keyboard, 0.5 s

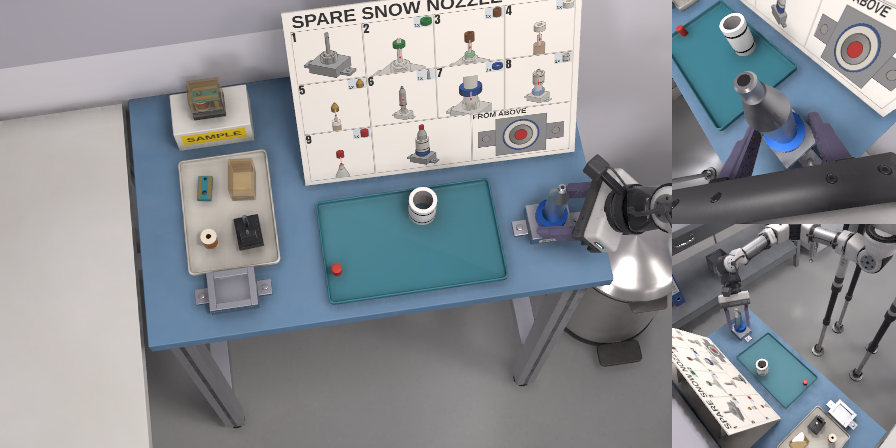R 258 1552 596, -63 73 26, 38 0 92, 57. Camera 2465, -4 94 35, 100 4 0

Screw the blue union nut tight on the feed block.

> a1 q21 j1 x17
